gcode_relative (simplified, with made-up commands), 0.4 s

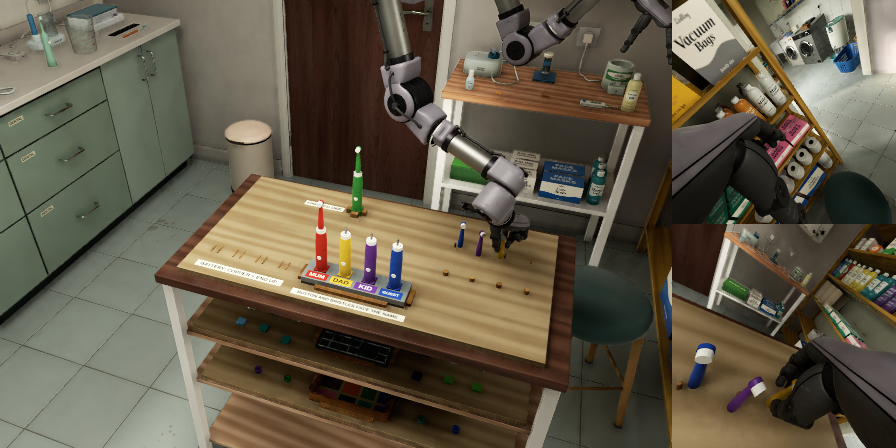R 419 -159 57, 1 7 -100, 4 100 7, 15, tips 15 32 124, 22 64 125, 5 61 125, -11 40 66, -27 38 59. L 520 278 461, 0 0 -100, -100 0 0, 96, tips 15 12 123, 26 -105 124, 5 -106 125, -16 -106 122, -40 -102 103. Base. Camera 874 -1319 953, -54 61 -58, 75 66 0

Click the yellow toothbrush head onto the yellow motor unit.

T1 G91 G1 X0.0 Y0.0 Z0.0 A0.0 B0.0 C0.0 S4.4
T1 M100 (thumb) 0.1 2.5 0.1
T1 M100 (index) -0.3 -4.3 0.0
T1 M100 (middle) 0.0 -3.5 -0.3
